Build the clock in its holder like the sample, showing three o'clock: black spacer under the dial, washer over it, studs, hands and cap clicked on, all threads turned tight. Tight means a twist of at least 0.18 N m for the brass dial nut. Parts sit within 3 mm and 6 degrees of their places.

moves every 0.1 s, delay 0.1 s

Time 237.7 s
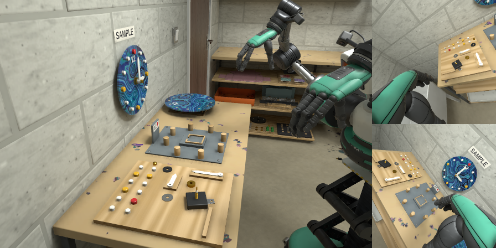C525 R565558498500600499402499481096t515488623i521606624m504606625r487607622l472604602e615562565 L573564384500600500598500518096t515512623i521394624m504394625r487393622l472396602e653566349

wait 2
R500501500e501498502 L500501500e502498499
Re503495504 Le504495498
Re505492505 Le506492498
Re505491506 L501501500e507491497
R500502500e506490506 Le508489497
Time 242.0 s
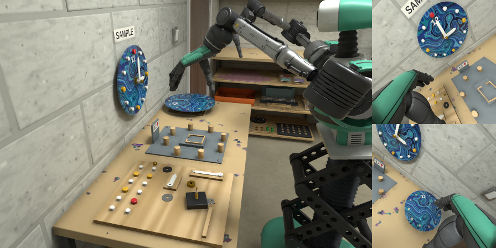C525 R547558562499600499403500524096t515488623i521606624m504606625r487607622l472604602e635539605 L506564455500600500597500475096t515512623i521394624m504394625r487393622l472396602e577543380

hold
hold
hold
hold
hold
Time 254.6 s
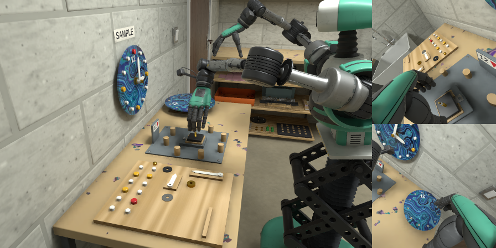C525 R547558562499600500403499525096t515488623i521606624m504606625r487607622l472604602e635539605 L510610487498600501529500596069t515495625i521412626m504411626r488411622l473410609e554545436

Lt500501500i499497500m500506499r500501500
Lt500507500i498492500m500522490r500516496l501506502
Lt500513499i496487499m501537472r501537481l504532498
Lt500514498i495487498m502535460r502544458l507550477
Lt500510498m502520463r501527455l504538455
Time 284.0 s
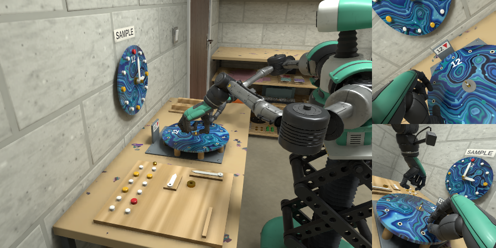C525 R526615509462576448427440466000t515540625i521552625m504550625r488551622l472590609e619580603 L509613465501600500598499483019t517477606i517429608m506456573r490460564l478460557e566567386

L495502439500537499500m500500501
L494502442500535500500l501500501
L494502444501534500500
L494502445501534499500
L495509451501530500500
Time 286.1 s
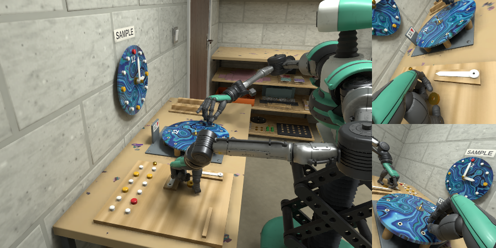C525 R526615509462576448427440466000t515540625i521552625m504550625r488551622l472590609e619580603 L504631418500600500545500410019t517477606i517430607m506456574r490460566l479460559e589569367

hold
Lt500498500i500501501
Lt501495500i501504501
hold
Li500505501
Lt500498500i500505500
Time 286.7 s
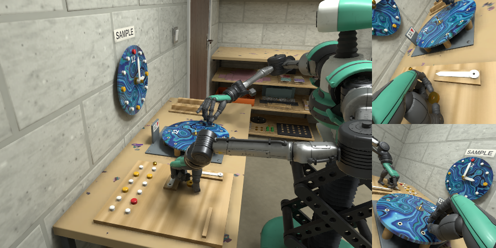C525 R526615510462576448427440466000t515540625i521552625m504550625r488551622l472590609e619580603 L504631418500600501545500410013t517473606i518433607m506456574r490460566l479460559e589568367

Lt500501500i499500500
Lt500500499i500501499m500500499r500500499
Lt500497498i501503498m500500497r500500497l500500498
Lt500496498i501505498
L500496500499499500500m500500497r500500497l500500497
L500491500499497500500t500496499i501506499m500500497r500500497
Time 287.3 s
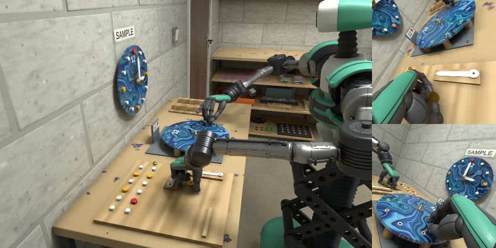C525 R526615509462576448427440466000t515540625i521552625m504550625r488551622l472590609e619580603 L504631418500600500545500410011t517472605i518435606m506456572r490460564l479460557e589568367

L500483500500490500500t500495499m500500497r500500497l501499498
L500476500500480500500i501507498m500500497r500500497l501499498
L500467503500469501500t500494498m500500497r500500497l500499498
L501462508499462501500
L502469519500459500500i501507497m500500497r500499498l500500498
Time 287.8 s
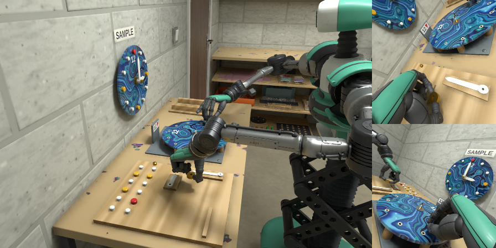C525 R526615509462576448427440466000t515540625i521552625m504550625r488551622l472590609e619580603 L504621419500600500568500426010t518471606i518436608m506456567r490460559l479459554e594566364

L502481530500460500500
L502491538500460501500
L503496542500458501500m500499498r499499499l500499499
L503498544500456501500e453501529
L503499545500456501500e446500540
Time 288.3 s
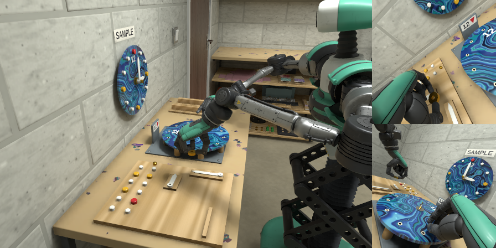C525 R526615509462577448427440466000t515540625i521552625m504550625r488551622l472590609e619580603 L506612434501600500600499490010t518471606i518436608m506456564r490459557l478459552e587566368

L504500546500456501500t500495498r500499499e443501553
L505502546500456500500e446503562
L505501546499456499500e453501568
L505501546499457499500e461492572
L506501546499457499500e471480573
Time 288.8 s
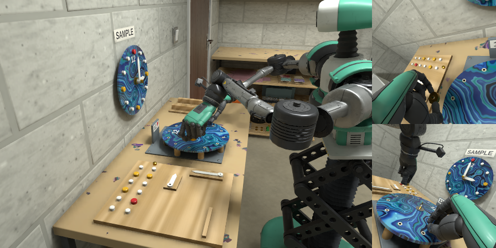C525 R526615509462577448427441466000t515540625i521552625m504550625r488551622l472590609e619580603 L508612458500600501576500565011t518471606i518436608m506455562r490458556l478458551e560567395

L505501545500457499500e481470574
L505499544500458500500e491467573
L505499542500459500500e499475570
L504502534500468500500e503488557
L502506522500480500500e505495536
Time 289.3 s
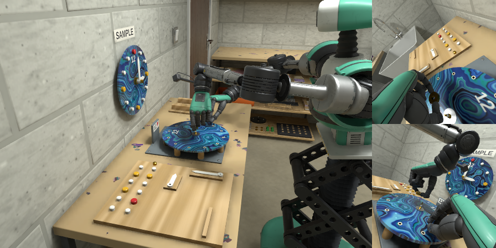C525 R526615509462576448427440466000t515540625i521552625m504550625r488551622l472590609e619580603 L510612481500600500508500600011t518471606i518436608m506455562r490458556l478458551e552554433

L501508511500491500500e504498519
L501504503501497500500
L501501500
hold
L500500500
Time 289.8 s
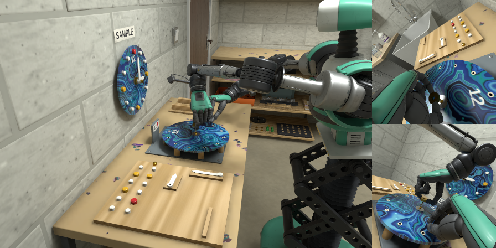C525 R526615509462576448427440466000t515540625i521552625m504550625r488551622l472590609e619580603 L511615488500600500489500599011t518471606i518436608m506455562r490458556l478458551e553552444

hold
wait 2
L501502500e501496502
L501507500e501495504
L500511500e500500504
L500512500e500503502
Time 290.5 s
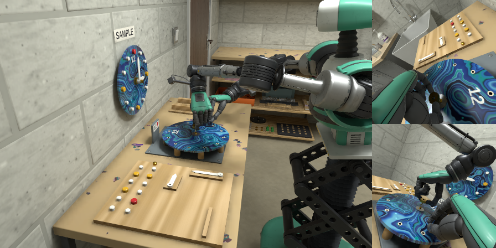C525 R526615509462576448427440466000t515540625i521552625m504550625r488551622l472590609e619580603 L511616488500600500489500599011t518471606i518436608m506455562r490458556l478458551e553551444

L500509500e500503501
L501507499e499504501
L501506500
L500503500
hold
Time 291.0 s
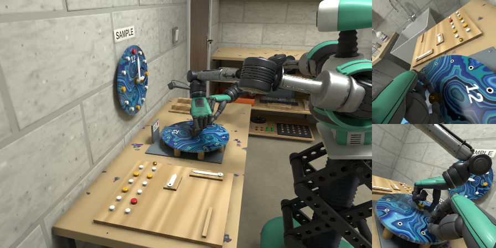C525 R526615509462576448427440466000t515540625i521552625m504550625r488551622l472590609e619580603 L511621488500600500489500599011t518471606i518436608m506455562r490458556l478458551e553553445

hold
R500501501t500505498i500496499m500499500 L499500500500524500500
R500503501500501500500 L498500500500549500500
R499504501e502507499 L498499500500560500500e501476464
R499504501e501507499 L499499500500561500500
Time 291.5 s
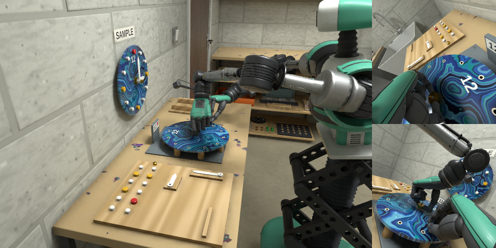C525 R526616510462577448427440466000t515541624i521551626m504550625r488551622l472590609e620581603 L511622487500600500523500597010t518471606i518436608m506455562r490458556l478458551e553550440

R499503501e501506499 L499499499500561500500
R499504501500500499500e501506499 L499500499501561500500
R499503501e501505499 L498500499501560500500e511493447
R499504501e501505499 L497500499500556500500
Re501503500 L497499499500536500500
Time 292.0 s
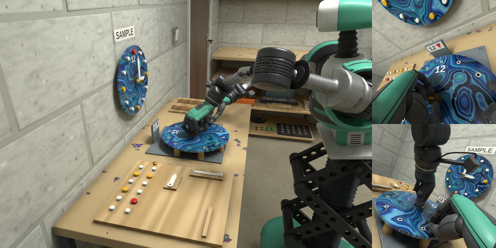C525 R525617510462577448427441466000t515541624i521551626m504549625r488551622l472590609e620584602 L510622487500600500598500521011t518471606i518436608m506455562r490458556l478458551e556542415

Rt500504499
Rt501508497i499493497m500498499
R499502501500501500500t501510497 L498500500500499500500
Rt500505498i500495498m500499499r500499499
hold
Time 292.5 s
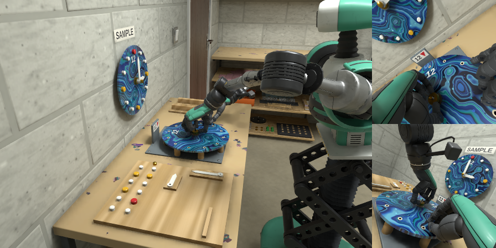C525 R525618511462577448427441467000t515543623i521551626m504549625r488551622l472590609e621585602 L510621487500600500599500488011t518471607i518437608m506455562r490458556l478458551e558542407

L498500499500502500500t499493498i502508496r500499500
R500502500 L498500499500520499500t499491496i502510494
L499501498500540499500e509507474
R500503500 L499502498500545499500t499490496
L499502498501540499500
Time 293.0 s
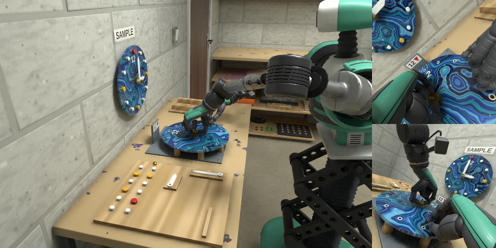C525 R525618511461577449427441467000t515543623i522552626m504550625r488551621l472590609e621585602 L510621487500600499592499460011t518471607i518437607m506455562r490457556l478458551e560544402

Rr499500500 L498501498501535499500t499491496i502511495r500500499
L498501499500534499500e500519491
L498501499500535499500e497534492
Rt501504499r500499500e501503499 L497501499501537499500e495543496
R499504501 L497502498501538499500e493543504
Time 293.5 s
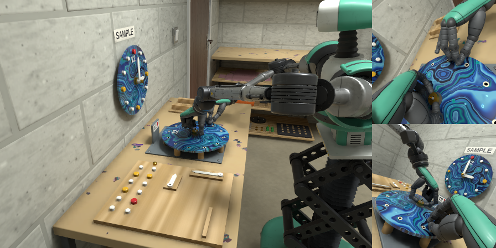C525 R525618511461576449427440467000t515543623i522552626m504550625r487552621l472590609e621585602 L510621487500600499545500411010t518471607i518436607m506455562r490457556l478458551e561553395

L497502499500544499500e489540518
Re501504499 L498502500500551498500
L499502500501538498500
L499501500501516498500
hold
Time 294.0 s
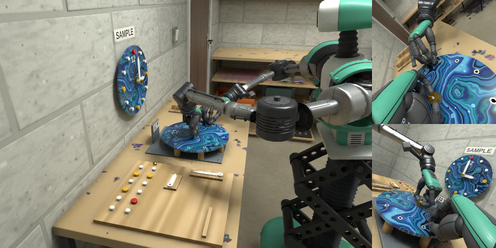C525 R525618511461576448427440467000t515543623i522552626m504550625r487552622l471590609e621587602 L510621488499600500472500404010t518471607i518436608m506455562r490457556l478458551e556569404

hold
R499505500 L498501499500518499500
L498501499500536499500
L498501500500543498500
L499501500500543498500
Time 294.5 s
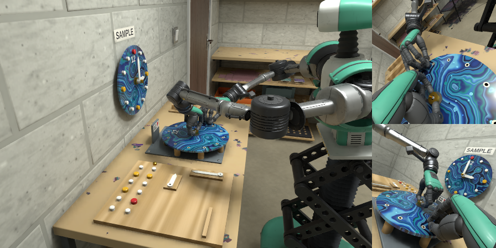C525 R525618511461576449427440467000t515543623i522552626m504550625r487552622l471590609e622587602 L510621488499600501446500416010t518471607i518436608m506455562r490457556l478458551e553570412

L499501500500544498500e495496556
L500501500499541499500
L500500500499526499500
hold
hold
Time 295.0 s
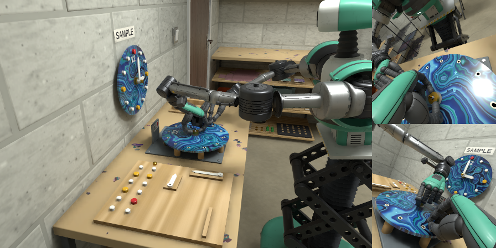C525 R525618511461576449427440467000t515543623i522552626m504550625r487552622l471590609e621587602 L510621488499600501405499470010t518471607i518436608m506455562r490457556l478458551e551569435

hold
L499499500t499496498i501506497
L499498500499496499500t501500500i500501500
L498497499499477499500t500501500i500499500
L497496498500456499500t500502500i500499500e502501448
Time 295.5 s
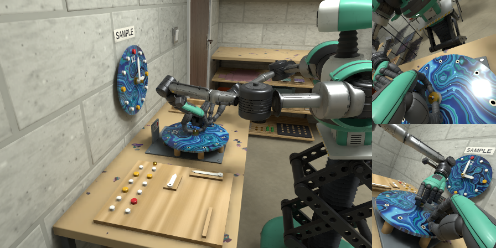C525 R525618511461576449427440467000t515543623i522552626m504550625r487552622l471590609e621587602 L510621488499600500405499469010t518471606i517435608m506455562r490457556l478458551e551569436

L498497497500446500500t500503500i500498499e507500435
L499498498500443500500t500504500i500499499
L500500500501442499500i500499499e516497441
L501501500501443499500
Ri499493498m500497500 L502500500501447499500t499501500m500500501r500500501l500500501
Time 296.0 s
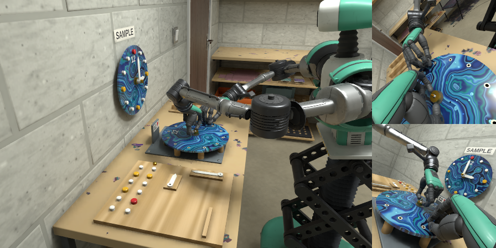C525 R525618511461576449427440467000t515543623i522552626m504550625r487552622l471590609e622587602 L509620487499600499466498406017t518475606i517431608m506455562r490457556l478458551e555569406

Ri499492498 L502499500502451500500m500501505r500502504l501502503e514485472
L501499500501454500500m500501506r500501503l500501503
Ri499492497 L500500500501457500500m500500506r500502506l500502505
Rr500499500 L500501500500458500500m500500506r500501505
L500500500500456500500m500500505r500500504l500500503
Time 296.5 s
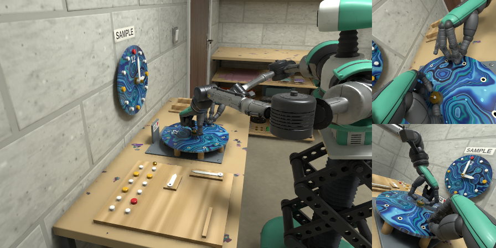C525 R525618511461576449427440467000t515543623i522550626m504549625r487551622l471590609e622587602 L510620487500600500551500414018t517476606i517431608m506456569r490459560l478460555e562562393

L499499501500454501500r500500502l501500502
L499499500500451501500m500500502r500500502
Rr500499500 L499500501500447500500l501500501
L500500501500444500500l500500501e482498541
L500500501499443500500r500500501
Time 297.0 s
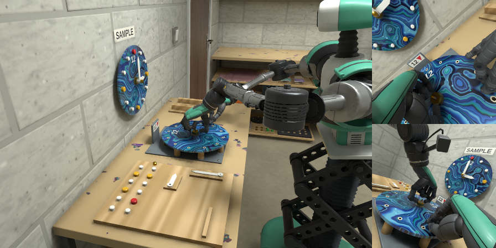C525 R525618511461576449427440467000t515542624i522549625m504549625r487551622l472590609e622587602 L510620487501600501598499482018t517476606i517431608m506456574r490460565l479461559e558560400

L499500501499443500500
Rr500498499 L500501501499443500500e488506554
L501501501498443499500e493494554
L501501502499443498500e498482554
L501501501499443499500e503479551
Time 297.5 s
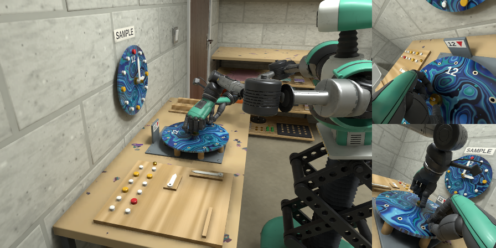C525 R525618511461576449427440467000t515542624i522549625m504549625r487550622l472590609e621587602 L510621487500600501566499575018t517476606i517431608m506456574r490460566l478461559e551560425

L500502500499444499500e504493546
L500502500499454499500e504503533
L500503500499476499500
hold
L500500500500500500500
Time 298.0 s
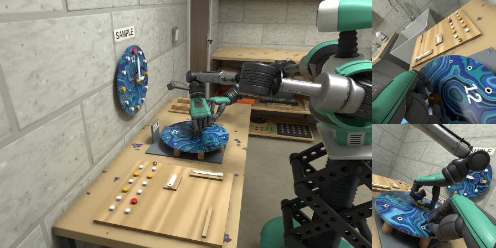C525 R525618511461576448427440467000t515542624i522549625m504549625r487550622l471590609e621587602 L510621487500600500488500599018t517476606i517431608m506456574r490460566l478461559e552556445

hold
hold
L499501500t500495500i500505500
hold
Li501505500
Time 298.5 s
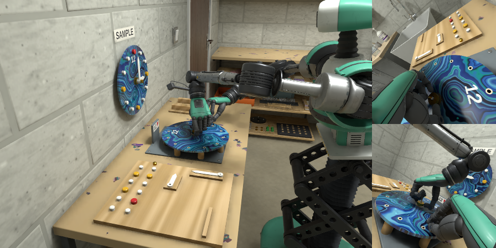C525 R525618511461576449427440467000t515542624i522549625m504549625r487550622l471590609e621587602 L510622487500600500488500599014t517474607i517433608m506456574r490460566l478461559e552556445

L500501500t500502500i501505500
Lt500500499i500502499
L500501500501504500500t501495498i501504498m500500497r500500498l501500498
L499500501501523500500t501490496i501507496r500500497
L499500501500543500500i501508496m500500497r500500497l501500497
L499500500500554500500t500493497i501508496m500500497r500500497e501478467
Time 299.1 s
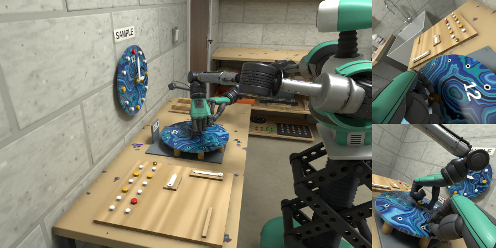C525 R525618511461576448427440467000t515542624i522549625m504549625r487550622l471590609e621587602 L510622487500600501502499600011t518472606i518436608m506456572r490460564l479461558e552555442

L500500499500556500500t500492497i502509496m500500497r500500497l500500498
L500500499500556500500m500500497r500500497l500500498
L499500499500556500500m500500497r500500497l500500498e506489454
L499500499501556500500m500500497r500500497l500499498
L499500499501555500500e512496451
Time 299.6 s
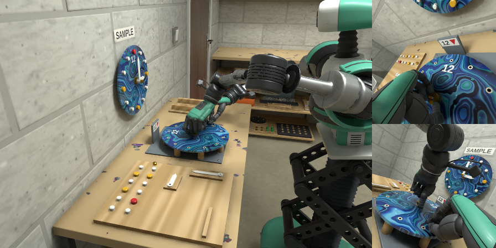C525 R525618511461576448427440467000t515542624i522549625m504549625r487550622l471590609e621587602 L510622487500600500586500551011t518472606i518436608m506456567r490460560l479461554e554546422

L499500499500555500500m500500497r500499498l500499498
L499500499500555500500e516503459
L499501499500550500500t499490496i501512495m500499498
L499501499500545499500r499499499l500499499
L499501499500541498500
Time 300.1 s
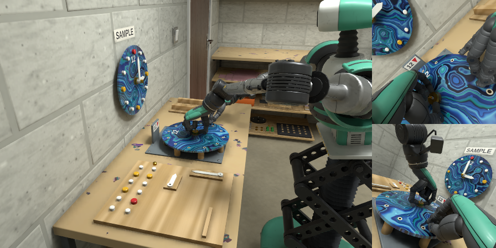C525 R525618511461576449427440467000t515542624i522549625m504548625r487550622l471590609e622587602 L511622487500600499590500456011t519471606i518435608m506456563r491459557l478459552e560547400

L498501499501539499500
L498501499501537499500r500498499
L498501499500537499500e496528498
L497501499500540498500e492538505
L497501499501543498500e489540514
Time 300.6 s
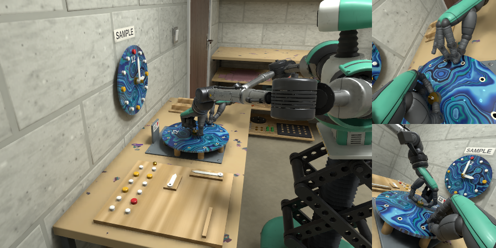C525 R525618511461576448427440467000t515542624i522549625m504549625r487550622l471590609e622587602 L510621487499600499538500408011t518471607i517435608m506455563r490457556l478458551e561555395

L498501499501548498500
L499502500500553498500
L499502500500556498500
L499502500500556498500
L500502499500556498500t499492497i503513493e488498566
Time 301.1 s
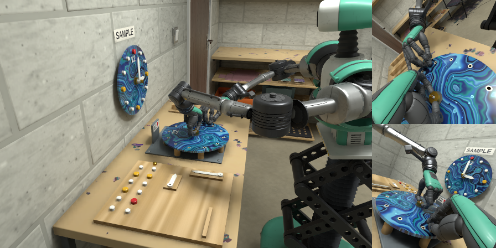C525 R525618511461576449427440467000t515542624i522549625m504549625r487550622l471590609e621587602 L509621488499600500451499413010t518470606i517435609m506455563r490457556l478458551e554568410

L501502499500556498500
L501501499499540498500
L501501499499518498500
hold
hold
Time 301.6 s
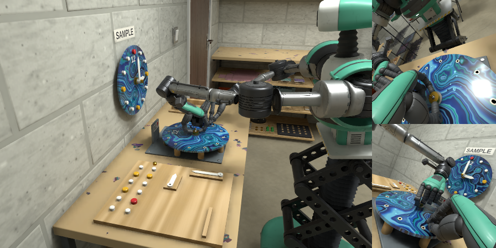C525 R525618511461576448427440467000t515542624i522549625m504549625r487550622l471590609e621587602 L510621488500600501404500472010t517470606i518436609m506455563r490457556l478458551e551568436

L499500498t500493497i501511494
L499499499499496500500t500497499i500505498
L498497498499477500500t501500500i501500500e500497470
L498496498500456500500t500501500i501499500
L499497498500445500500t500502500i500499500e506497434
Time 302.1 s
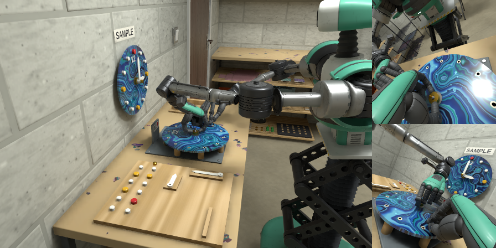C525 R525618511461576448427440467000t515542624i522549625m504549625r487550622l471590609e621587602 L510621488499600500408499460011t516470606i518435609m506455563r490457556l478458551e551568432

L499498499501442500500t500503500i500499499
L499498500501442500500t500505500i500498499e517492441
L500499500501443499500t500503500i500497499
L501499501502447499500e517483462
L501500501502452500500m500501503r500501502l500501501
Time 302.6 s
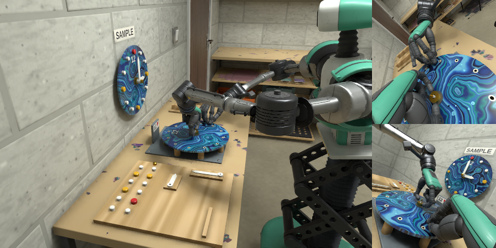C525 R525618511461576449427440467000t515542624i522549625m504549625r487550622l471590609e622587602 L509620487499600499485498401018t517475606i518431609m506455563r490457556l478458551e557564402

L501500500501456500500i499500499m500500506r500504504l500501503e511476483
L501500500501460500500i499501499m500500506r500501505
L500500500500462500500m500500506r500501503l501501506
L500500501500461500500m500501505r500499504e500493502
L499500501500458500500m500501504l500500503
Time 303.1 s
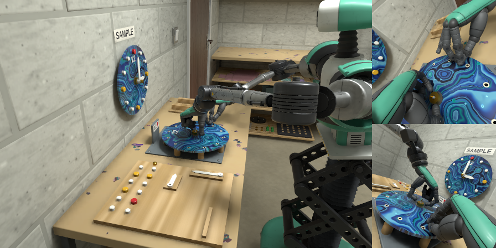C525 R525618511461576449427440467000t515542624i522549625m504549625r487550622l471590609e621587602 L510620487500600500559500419018t517475606i517430607m506456570r490459561l478460555e562554394

L499499500501456501500r500500503l500500502
L499499501500452501500
L499500501500447500500r500500502e485493535
L499500501500444500500r500501501l501501501
L499500501499443500500r500501501
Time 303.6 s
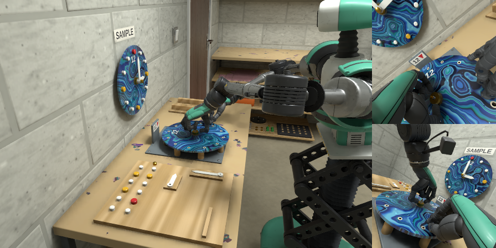C525 R525618511461576449427440467000t515542624i522549625m504549625r487550622l471590609e621587602 L511621487501600501599500489017t517475606i517430607m506457574r490459565l478460559e558552403

L500500501499443499500e487503552
L500501501499443499500
Rr501499500 L500501501499443499500e494509549
L501502501499443498500e498502551
L501503501499444499500e502497549
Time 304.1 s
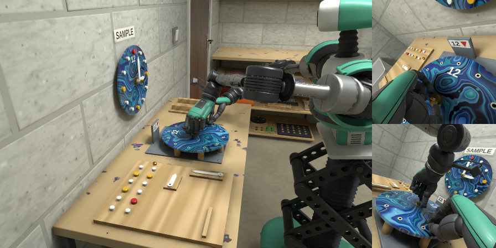C525 R525618511461576449427440467000t515542624i522549625m504549625r487550622l472590609e621587602 L510620487499600501560499580017t517475606i517430607m506457574r490460566l479461560e552554428

L500503501499446500500e503505542
L500503500500463499500
L500502499500484499500
R500505500
L500500500
